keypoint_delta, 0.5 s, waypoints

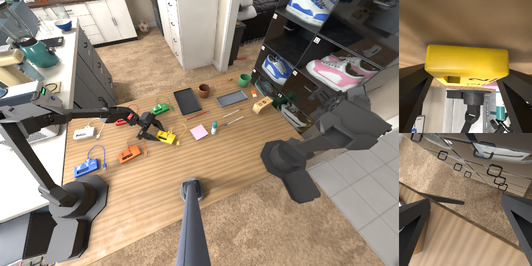R 574 503 479, 7 79 61, 72 38 -58, 66. L -207 634 369, 74 63 -25, 32 0 95, 54. Camera 653, 0 86 52, 100 0 0

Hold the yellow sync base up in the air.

R454476503459490493485486535 L500460491497500489503500507
